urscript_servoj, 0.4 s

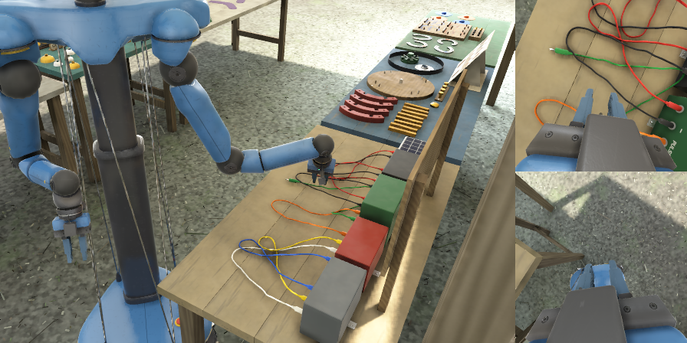R joints -29 -31 139 -12 -88 28, 310 -138 118, 40 0 -91, -1 -100 0, 30. L joints 80 19 88 -22 -97 65, 84 719 105, -34 20 -92, 51 86 0, 30. Torso joints 773. Base. Camera 1329 99 1079, -79 23 -57, 26 96 4
servoj([-0.5140, -0.5325, 2.4307, -0.2045, -1.5335, 0.4924]) # right
rq_move(174) # right
servoj([1.3975, 0.3248, 1.5341, -0.3842, -1.7000, 1.1318]) # left
rq_move(173) # left
set_torso([0.773])
set_base([0.000, 0.000, 0.0000])

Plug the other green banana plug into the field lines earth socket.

servoj([1.4792, 0.4015, 1.3930, -0.4184, -1.8254, 1.5940]) # left
set_base([0.000, 0.000, -0.0003])
